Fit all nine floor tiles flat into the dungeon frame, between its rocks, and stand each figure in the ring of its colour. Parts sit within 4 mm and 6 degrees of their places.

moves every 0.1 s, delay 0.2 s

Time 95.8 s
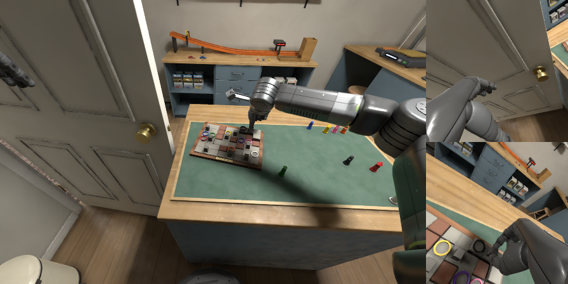C544 R540605381500600499528501596002t515535624i516560625m506545563r490542556l478542551e597549309 L406537317500600500514500401096t515512623i521394624m504394625r487393622l472396602e368538248

R501506499
hold
hold
R500499499
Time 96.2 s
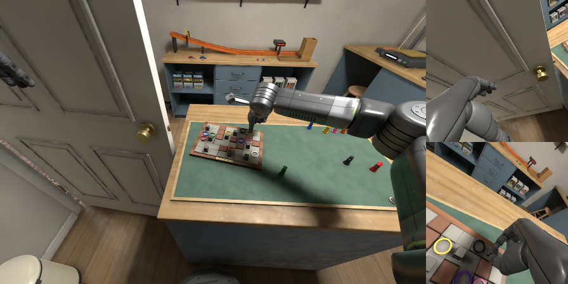C544 R541608381500600499528501596002t515535624i516560625m506545563r490542556l478542551e597550309 L406537317500600500514500401096t515512623i521394624m504394625r487393622l472396602e368538248

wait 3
R501499499
R502500498
hold
hold
Rt502512496r499501500
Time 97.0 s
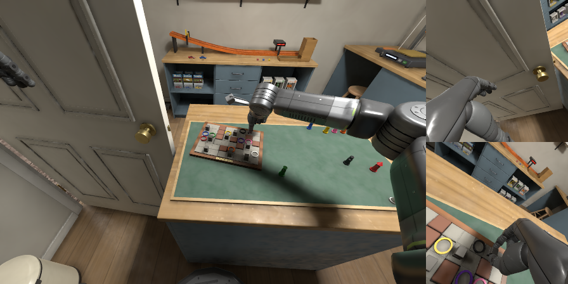C544 R541608381500600499528501596002t515535624i516560625m506545563r490542556l478542551e597550309 L406537317500600500514500401096t515512623i521394624m504394625r487393622l472396602e368538248

hold
Rt502509497i502491497r500501500
R501499499t500503499i500497499r501500500
R501498499t500499500i500501500
Rt499499500r500499500
Rt500498500i500502500
R501497499t500498500i500502500
R501494499t500497500i500503500e500494500
R501485499t500496500m500500502r500499502l500499501
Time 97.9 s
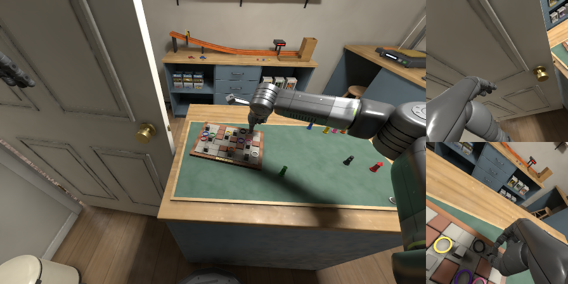C544 R541608381500600499528501596006t515533624i516563625m506545563r490542556l478542551e597550309 L406537317500600500514500401096t515512623i521394624m504394625r487393622l472396602e368538248

R500476499i499501500m500500504r500497503l501498503
R500470500m500500506r500499506l501497504
R501473499t500499500m500499504l501499505
R501483499t500499500m500498505r500500504
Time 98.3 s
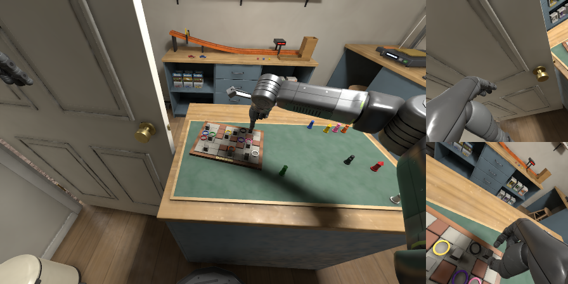C544 R541599381500600499528501596010t515529624i515565625m507544566r490540559l479540554e597546308 L406536317500600500514500401096t515512623i521394624m504394625r487393622l472396602e368538248

R501493499m500499504l500499503
Rm500499504r500500502l500500502
Rr500500502l500500502
Rm500500502
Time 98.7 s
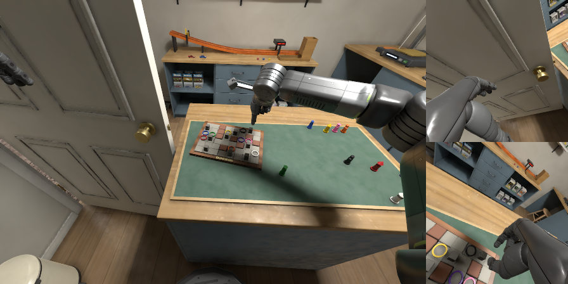C544 R541595381500600499528501596010t515529624i515565625m507542572r490540564l479539558e597544308 L406537317500600500514500401096t515512623i521394624m504394625r487393622l472396602e368538248

Rt500499501i500502501m500501502
Rt500490502i500512502m499501511
Rt500476502i502523502m498513534r500500501
Rt501468500i505531500m497537548
Rt501469497i507526498m500555540
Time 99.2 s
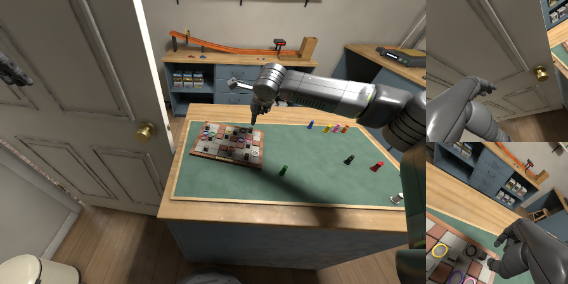C544 R541595381500600499528501596019t515524626i515572627m506542579r490540565l479539559e597544308 L406537317500600500514500401096t515512623i521394624m504394625r487393622l472396602e368538248

Rt500480496i506518496m501552519
Ri505509498m502529503
Rt500496499m501514500
Rm501505500
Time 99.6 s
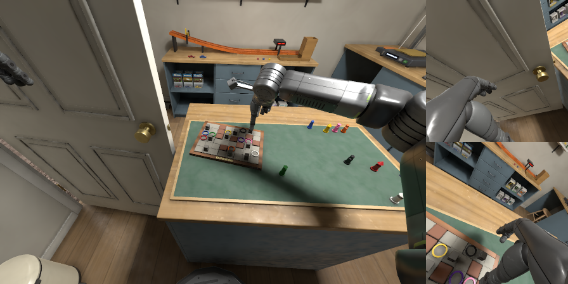C544 R541595381500600499528501596095t515490624i522602626m505598626r490540566l479539559e597544308 L406537317500600500514500401096t515512623i521394624m504394625r487393622l472396602e368538248

Rt500502501i500499500m500499500
R508496500t500512501i500491501m500491499
R520492501i500485501m500489500
R535491502t500511500i500486500m500488500e520497486
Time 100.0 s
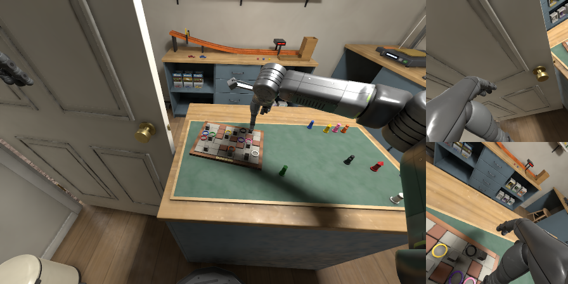C544 R541595381500600499528501596096t515489623i524605624m506604625r490540566l479539559e598544308 L406537317500600500514500401096t515512623i521394624m504394625r487393622l472396602e368538248

R547493502t500510500i500488500m500487500e526499481
R555496503t500513500i500487500m500488500e528501478
R557497503500499500500t500514500i500487500m500488500
R556498504t500512500i500488500m500488500
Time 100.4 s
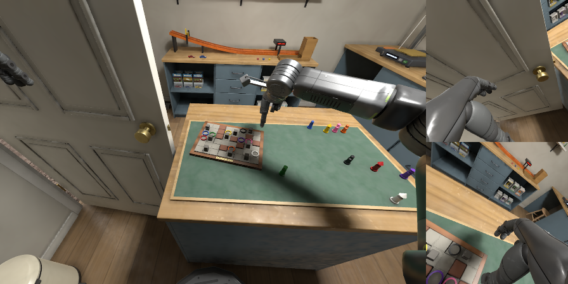C544 R556593382500600499528501596069t515504624i524587625m506588625r490540566l479539559e607544301 L406537317500600500514500401096t515512623i521394624m504394625r487393622l472396602e368538248

R556500503t500511500i500488500m500488500
R556499504t500510500i500490500m500488500
R556499503501500500500t500509500i500495500m500495500
R556499503t500504500i500497500m500495500
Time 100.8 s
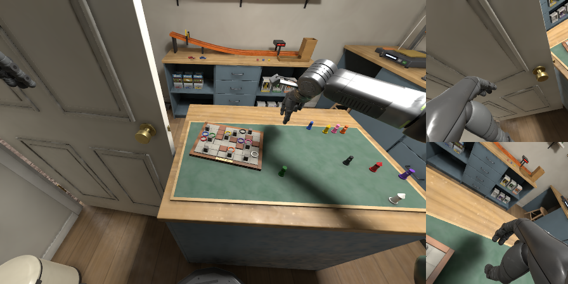C544 R578593384500600499527501596039t515519624i524571625m506573625r490540566l479539559e616547293 L406537317500600500514500401096t515512623i521394624m504394625r487393622l472396602e368538248

R556499503t500503500e512503486
R556500503501499500500t500499500m500499500e510500487
R555502503t500505499i499497499m500498499r500500499
R553504503t500502500i500499500m500499500r499500500
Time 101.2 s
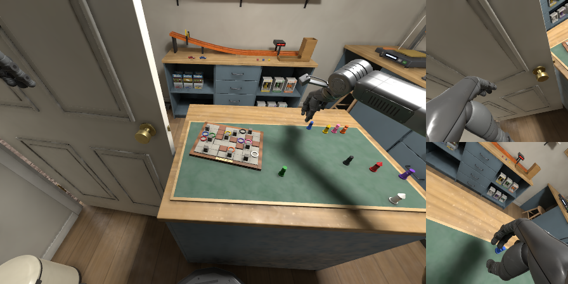C544 R601593386500600499527501596027t515525624i524567625m506567625r490540566l479539559e621548287 L406537317500600500514500401096t515512623i521394624m504394625r487393622l472396602e368538248

R552511503t500504500i500499500m500498500
R542515502t501507499i500497500m500496499r500501498l500500498
R528518501t500500501i500501500m501500500r500500501l500500501
R513514500t500498500m500501500r500500501
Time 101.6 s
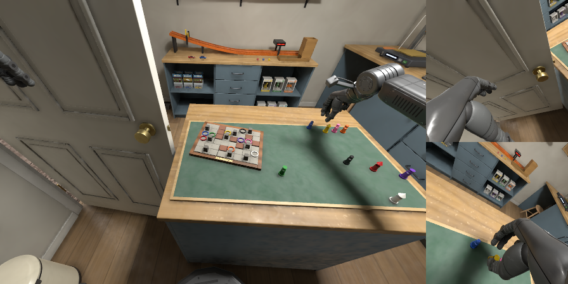C544 R622596387499600500526500597022t515528624i524566625m506566625r490540566l479539559e622551285 L406537317500600500514500401096t515512623i521394624m504394625r487393622l472396602e368538248

R504506500
hold
Rl501500500
hold
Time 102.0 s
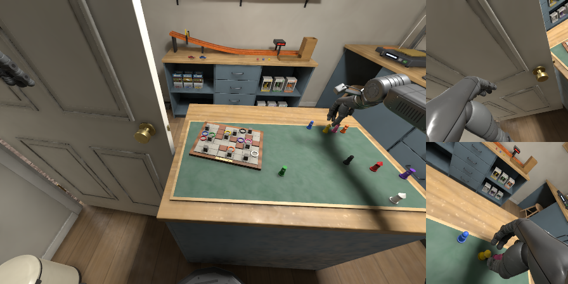C544 R627602388500600500526500597023t515528624i524566625m506566625r490540566l478539560e622552285 L406537317500600500514500401096t515512623i521394624m504394625r487393622l472396602e368538248

hold
hold
R499498499
R498497499
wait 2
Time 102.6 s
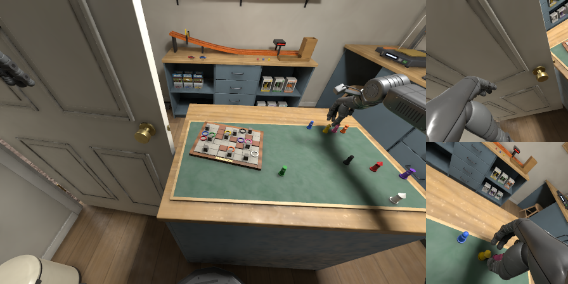C544 R627601388500600500526500596024t515527624i524567625m506566625r490540566l479539560e622552285 L406537317500600500514500401096t515512623i521394624m504394625r487393622l472396602e368538248

hold
R499506499
R499513499500499500500
R499518499
R500516499t500502500i500498500m500498500
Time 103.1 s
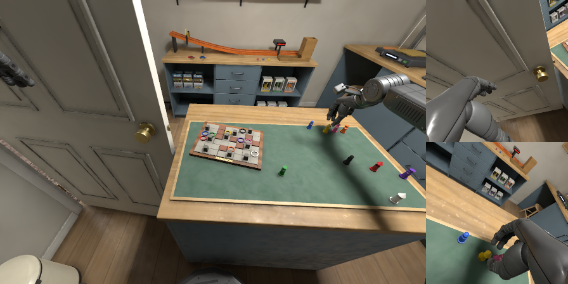C544 R627603388500600500526500597024t515527624i524567625m506566625r490540566l479539560e622553285 L406537317500600500514500401096t515512623i521394624m504394625r487393622l472396602e368538248

R500513499t500504500i500496500m500496500
R500508499m500496500
Rt500504500i500496500m500496500
Rt500503500i500496500m500496500
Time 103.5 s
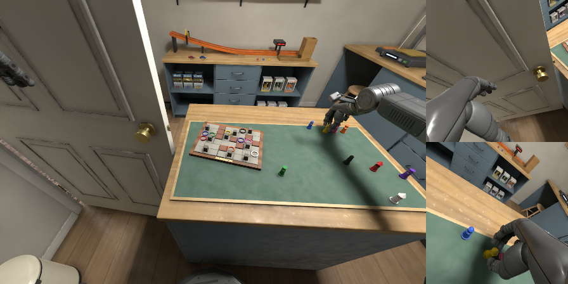C544 R627609388500600500525500597019t515530624i524564625m506564625r490540566l479539560e622555286 L406537317500600500514500401096t515512623i521394624m504394625r487393622l472396602e368538248

Rt500503500i500496500m500496500
Rt500503500i500496500m500496500
Rt500503500i500495500m500496500
Rt500503500i500495500m500496500
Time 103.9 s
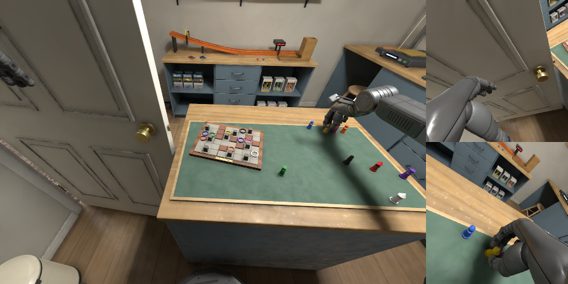C544 R627610388500600500525500597011t515533624i524559625m506559625r490540566l479539560e622555286 L406537317500600500514500401096t515512623i521394624m504394625r487393622l472396602e368538248

Rt500499500i499500500m500495500
Rt500504499i499499499m500499499r500500499l500500499
Rt501509497i499497498m500498498r500500498l500500498
R498493499t501511497i500496499r500500497l500500497
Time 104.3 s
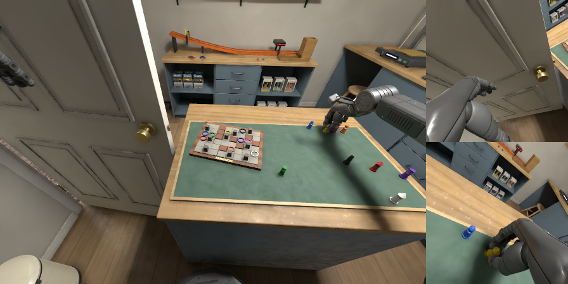C544 R627610388500600500525500597008t515533625i524557626m506555626r490540566l479539560e622555286 L406537317500600500514500401096t515512623i521394624m504394625r487393622l472396602e368538248

R494480499500499500500i500495499m500497499r500500497l501500497
R483469498500496500500t500508498r500500497e501488498
R468466496500493500500m500496498r500500497l501501498e501485499
R456472495500491500500r500500497l500500498e500489500
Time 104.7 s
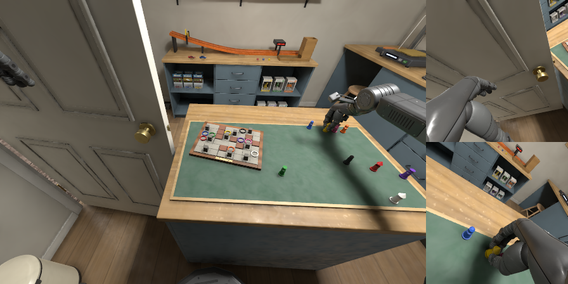C544 R625605388500600500525500597006t515536624i524558626m506557625r490540563l479539557e622553285 L406537317500600500514500401096t515512623i521394624m504394625r487393622l472396602e368538248

R449479495500489500500
R445487495500488500500t501508498r500501497l500500498
R444494495500488500500
R443496496500488500500
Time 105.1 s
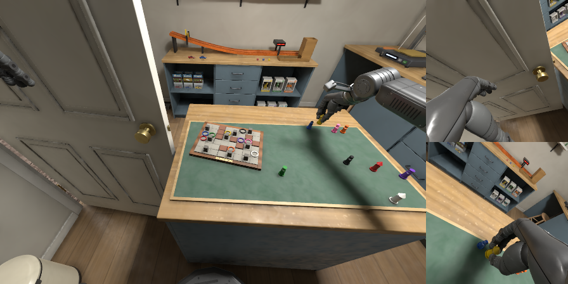C544 R608596386500600500511500599006t515536624i524557626m506556625r490540560l479539555e622550285 L406537317500600500514500401096t515512623i521394624m504394625r487393622l472396602e368538248

R443498495500487500500t502508498i498495498r500501498l500501498e492496511
R443498495500487500500
R443498494500488500500
R445498495500488501500m500497499r500501499l500501499
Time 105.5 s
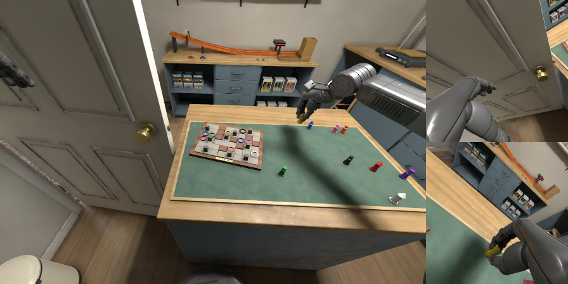C544 R585595385500600500494500600006t515535624i524557626m506556625r490541558l478540552e619549289 L406537317500600500514500401096t515512623i521394624m504394625r487393622l472396602e368538248

R444499495500488501500
R444499495500488501500e482496519
R444499494500488500500r499501499e480495520
R445498495500488500500e479495519 Le499499497
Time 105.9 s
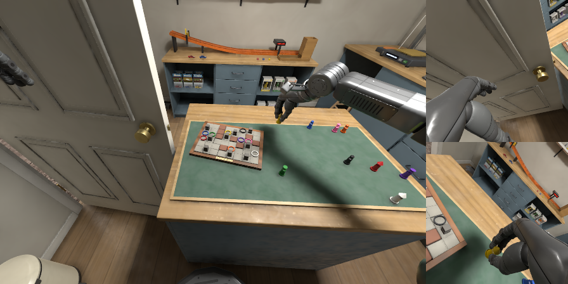C544 R563594383500600500477500597006t515535624i524557625m506556625r490542556l478542551e613548296 L406537317500600500514500401096t515512623i521394624m504394625r487393622l472396602e368538248

R444499495500487500500e477499520
R443499495500487501500e474497520
R444502494500488501500
R448504495500489501500
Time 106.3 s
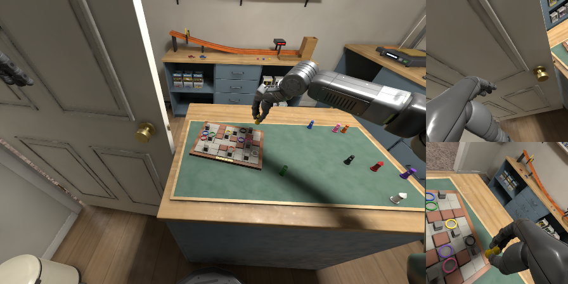C544 R540594381500600500461500592006t515535624i524557625m506556625r489543556l478542551e604546304 L406536317500600500514500401096t515512623i521394624m504394625r487393622l472396602e368537248

R454511495500490500500
R466515497500492500500
R482517498
R495514499
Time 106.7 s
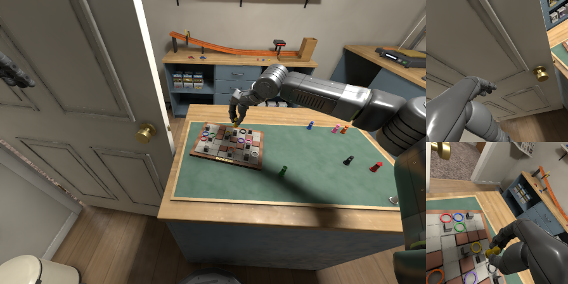C544 R520598380500600499447501585006t515535624i524557625m506556625r489543556l478542551e594549311 L406537317500600500514500401096t515512623i521394624m504394625r487393622l472396602e368538248

hold
hold
hold
R501499499
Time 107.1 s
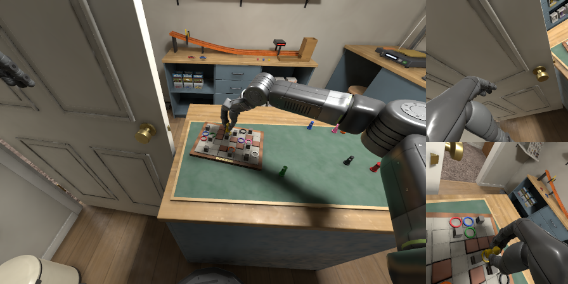C544 R517603379500600500446500584006t515535624i524557625m506556625r489543556l478542551e593551311 L406537317500600500514500401096t515512623i521394624m504394625r487393622l472396602e368538247

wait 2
R502500499
R503500499
hold
R501499499500499500500
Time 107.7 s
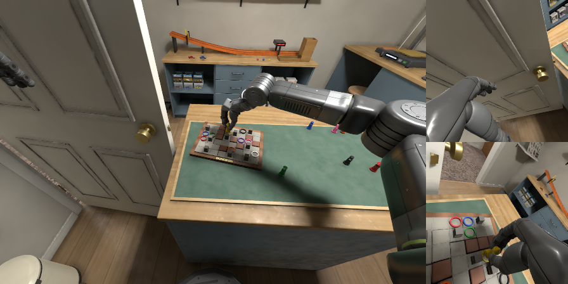C544 R517603379500600500446500584006t515535624i524557625m506556625r489543556l478542551e593551311 L406537317500600500514500401096t515512623i521394624m504394625r487393622l472396602e368538248

hold
hold
R501501500
R500503500
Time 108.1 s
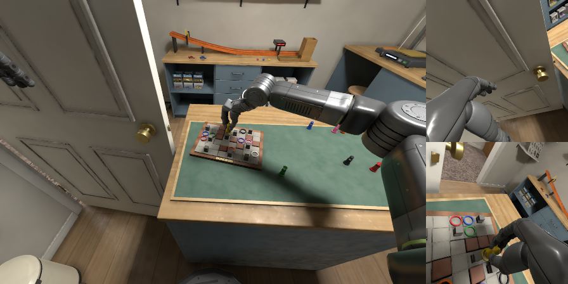C544 R517603379500600499445500584006t515535624i524557625m506556625r489543556l478542551e593551311 L406537317500600500514500401096t515512623i521394624m504394625r487393622l472396602e368538248

R500504500
R500503499
R501504499
R501505499
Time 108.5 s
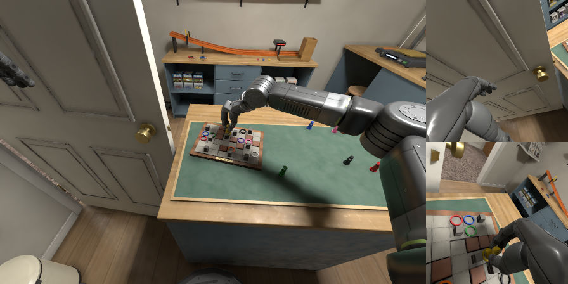C544 R517605380500600499445500584006t515536624i524557625m506556625r489543556l478542551e593552311 L406537317500600500514500401096t515512623i521394624m504394625r487393622l472396602e368538248

R501504499
Rt502509497
hold
hold
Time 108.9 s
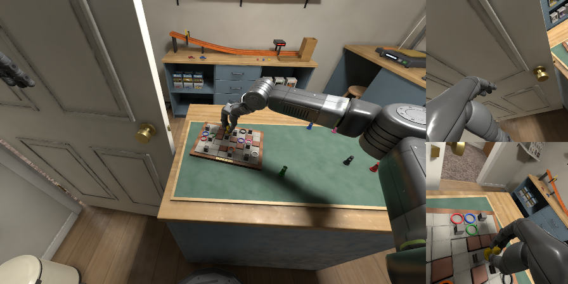C544 R517606380500600500445500584006t515536624i524557625m506556625r489543556l478542551e593553311 L406537317500600500514500401096t515512623i521394624m504394625r487393622l472396602e368538248

R501499499500501500500t501504499i500497499m500498499
Rt500499500i500499500m500499500e500496500
R501498499501501500500t500499500i500501500m500501500
Rt500498500i499502500m500502500
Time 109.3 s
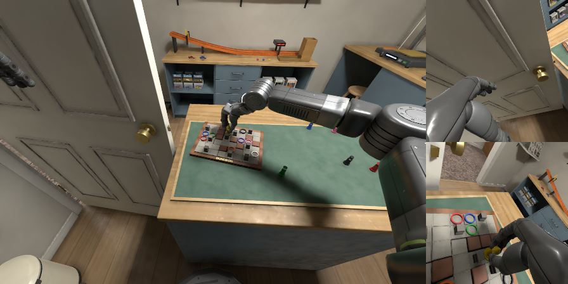C544 R517606380500600499446500584007t515535624i524557626m506556625r489543556l478542551e593552311 L406537317500600500514500401096t515512623i521394624m504394625r487393622l472396602e368538248

R501497499t500498500i500503500m500503500
R501494499t500497500i500503500m500504500
R501483499t500494500i500507500m500508500r500500503l501498502
R502472499m500507500r500499504l501498503
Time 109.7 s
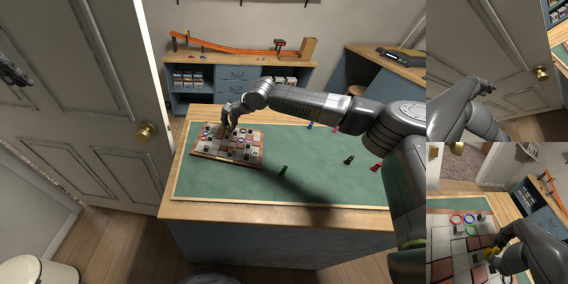C544 R517605379500600500446500584012t515532624i524560626m506559625r489543556l478542551e593551311 L406537317500600500514500401096t515512623i521394624m504394625r487393622l472396602e368537248

R511463500500502500500r500498507l501498506
R524463501500505500500l500500504
R540475502500508500500r500500504l500500503e521489486
R552489503500510500500r500500502l500500502e527496482
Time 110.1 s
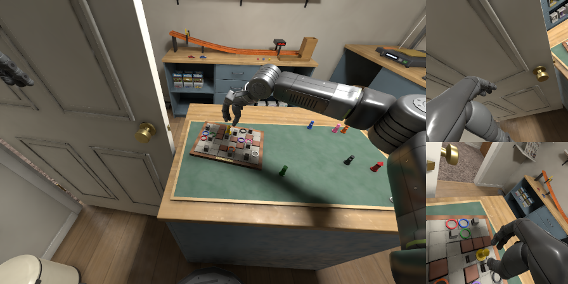C544 R521593380500600500449500586023t515527624i524566626m506566625r490541562l478539556e596546309 L406537317500600500514500401096t515512623i521394624m504394625r487393622l472396602e368537247

R558498503499511500500r500500502e528499480
R559500503500512500500l501500502
R557499503500511500500r500500502
R557500503500511500500
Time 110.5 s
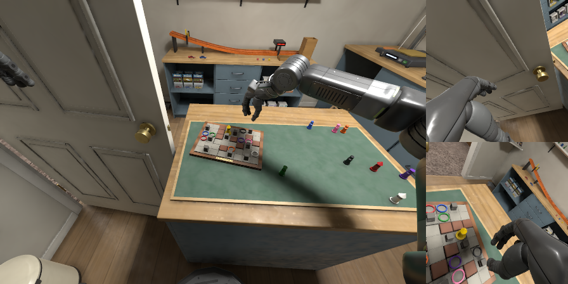C544 R542591382500600500462500593024t515527624i524566626m506566625r490541565l478539558e606546302 L406537317500600500514500401096t515512623i521394624m504394625r487393622l472396602e368538248

R557499504500511500500r500499501
R556499504500512500500
R556499503500512500500e516502483
R556499503500511500500e514500484
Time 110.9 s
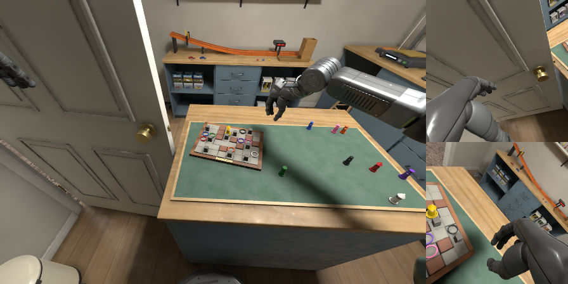C544 R565591383499600500477500597024t515527624i524566626m506566625r490540566l479539559e615548294 L406537317500600500514500401096t515512623i521394624m504394625r487393622l472396602e368538248

R556499503500511499500e512500485
R557498503500511499500
R557499503500511500500
R557499503500511500500
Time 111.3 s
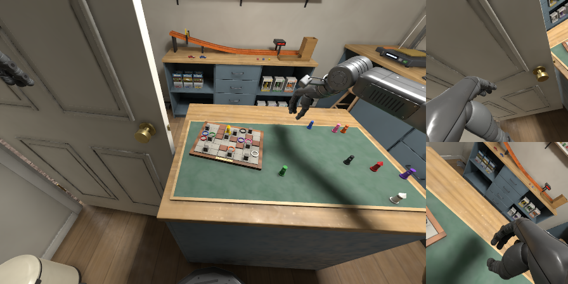C544 R588591385500600500493500600024t515527624i524566626m506566625r490540566l479539559e620548288 L406537317500600500514500401096t515512623i521394624m504394625r487393622l472396602e368537248

R556499503501512500500
R556500503501512499500
R555502503500511499500e501500499
R555505503500511500500e499499503
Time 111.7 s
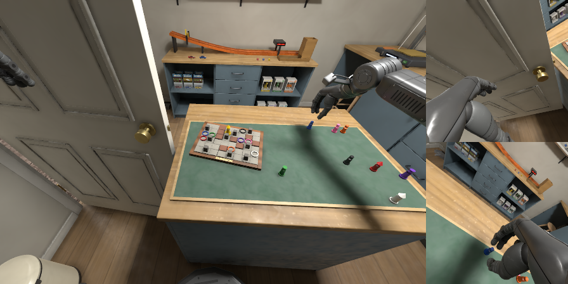C544 R611591386500600500509500600024t515527624i524566626m506566625r490540566l479539559e622550285 L406537317500600500514500401096t515512623i521394624m504394625r487393622l472396602e368538248

R553510503500511500500
R549516503500510499500
R534520502501507499500
R519520501501504499500
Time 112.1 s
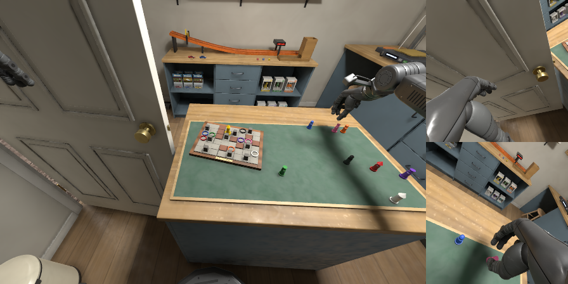C544 R633595388499600500524500597024t515527624i524566626m506566625r490540566l479539559e621550286 L406537317500600500514500401096t515512623i521394624m504394625r487393622l472396602e368537248

R507513499
hold
R499498499500500500500
hold
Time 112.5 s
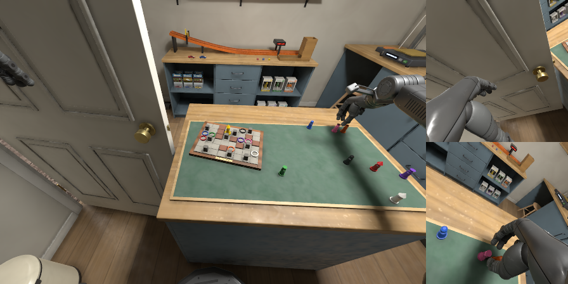C544 R638601388500600500527500596024t515527624i524566626m506566625r490540566l479539559e621553287 L406537317500600500514500401096t515512623i521394624m504394625r487393622l472396602e368537248

hold
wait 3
R498498499
hold
hold
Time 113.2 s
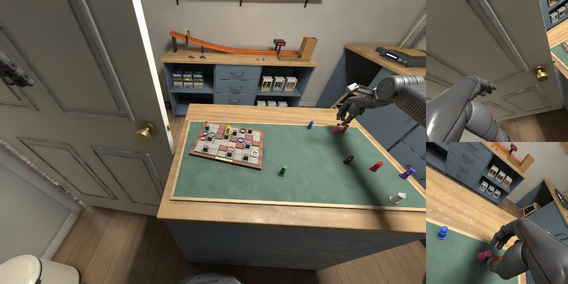C544 R638601388500600500527500596024t515527624i524566626m506566625r490540566l479539559e621553287 L406537317500600500514500401096t515512623i521394624m504394625r487393622l472396602e368537248

hold
R499505499
R498512499500499500500
R499517499
R499517500t500503500i500496500m500497500
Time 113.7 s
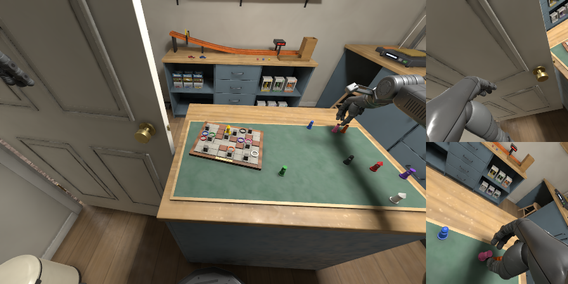C544 R637602388500600500527500596024t515527624i524566626m506566625r490540566l479539559e621553287 L406537317500600500514500401096t515512623i521394624m504394625r487393622l472396602e368537248

R499513499t500505500i500494500m500495500
R499508499t500505500i500494500
Rt500504500i500494500m500495500
Rt500504500i500494500m500495500
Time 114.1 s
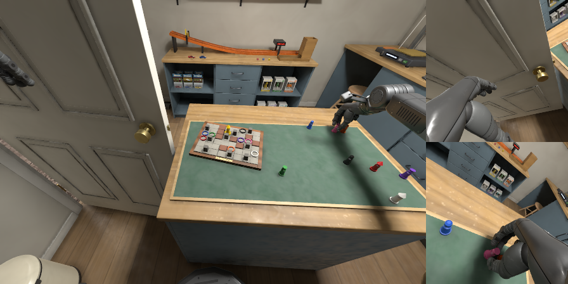C544 R637609388500600500526500597017t515530624i524562626m506563625r490540566l479539559e621556287 L406537317500600500514500401096t515512623i521394624m504394625r487393622l472396602e368537248

Rt500504500i500494500m500495500
Rt500504500i500493499m500495500
Rt500500499i500498499m500495500
Rt500505499i499497499m500498499
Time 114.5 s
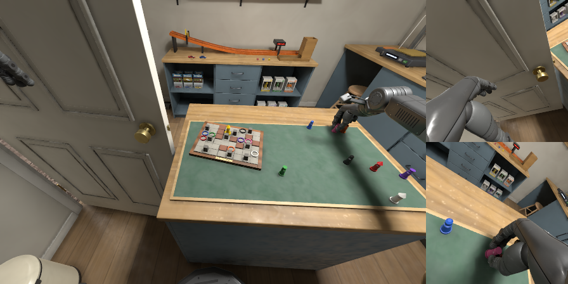C544 R637610388500600500526500597008t515533625i524556626m507558626r490540566l479539559e621556287 L406537317500600500514500401096t515512623i521394624m504394625r487393622l472396602e368537248

Rt501511496i499496498m499497497r500500497l500500498
Rt501514496i499495498
Rt501510497l501500497
R497491499m500496498r500500497
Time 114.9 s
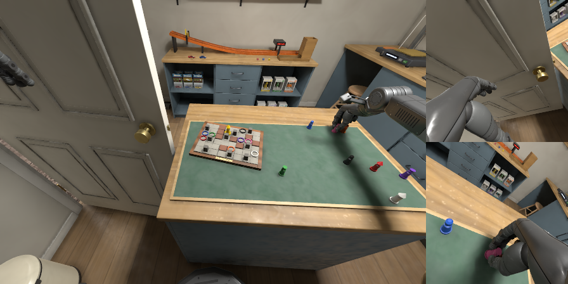C544 R637610388500600500526500597006t515534624i524555626m506556625r490540565l479539558e621556287 L406537317500600500514500401096t515512623i521394624m504394625r487393622l472396602e368537248

R494479498500498500500i498494498m500495498l501501498
R483469495501495500500t502509497r500500497l500500498
R469467492500491500500e507487488
R456472489500487500500t502510497r500501497l500500498e508489487
